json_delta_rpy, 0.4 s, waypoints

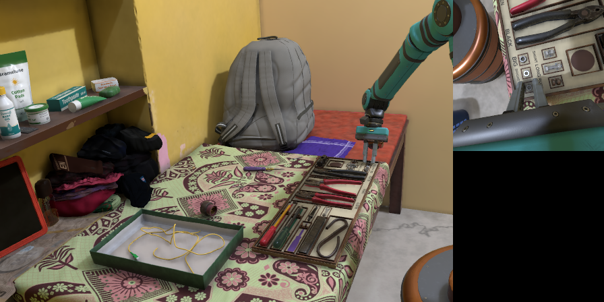R 115 -608 30, 30 37 -88, 78 -63 0, 18. Base. Camera 932 830 725, -18 -91 -36, -97 23 -8

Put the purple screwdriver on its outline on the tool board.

{"arm": {"position": {"x": -4.6, "y": -6.2, "z": 13.6}, "grip": 0.24}}
